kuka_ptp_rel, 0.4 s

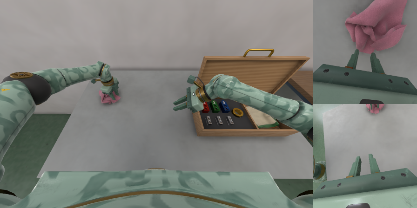R joints 57 53 -67 117 103 -62 -12, 411 -96 173, 8 69 -72, 99 -14 -2, 24. L joints 82 28 -106 53 -107 77 -103, 580 281 46, 0 0 -100, 96 -28 0, 35. Torso joints 385. Base. Head 0 54. Camera 123 0 591, 58 0 -81, 0 -100 0

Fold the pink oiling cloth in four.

R: PTP_REL {A1 -1.49, A2 -1.85, A3 0.91, A4 -1.55, A5 1.93, A6 1.77, A7 -6.28}
L: PTP_REL {A1 -0.58, A2 -0.70, A3 0.14, A4 -1.52, A5 0.29, A6 -0.28, A7 -0.71}
